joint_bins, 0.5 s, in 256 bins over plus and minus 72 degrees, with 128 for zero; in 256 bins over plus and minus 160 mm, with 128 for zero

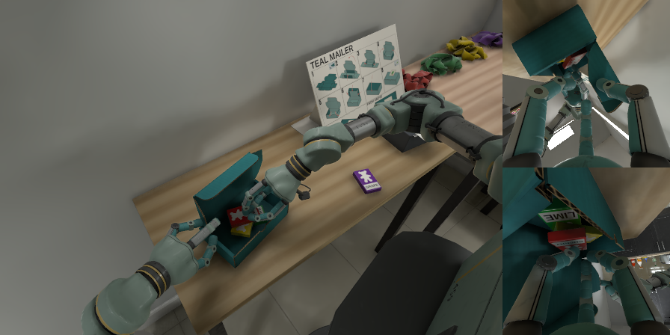R joints 71 42 -84 116 -125 48 127, 497 -12 77, 29 71 -64, -55 68 49, 10, tips 0 -20 151, 8 5 147, -8 5 146. L joints 55 55 -62 108 -77 43 29, 510 106 124, 25 -89 -38, 96 26 3, 37, tips 0 26 147, 23 -13 147, -23 -13 146. Torso joints 362. Base. Camera 200 252 675, 49 -46 -74, -71 -70 -4

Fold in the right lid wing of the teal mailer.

130 134 127 127 140 123 114 40 128 124 126 137 133 128 120 133 128 127 133 126 133 125 124 140 50 128 123 128 125 130 128 131 129 128 128 128 128 128
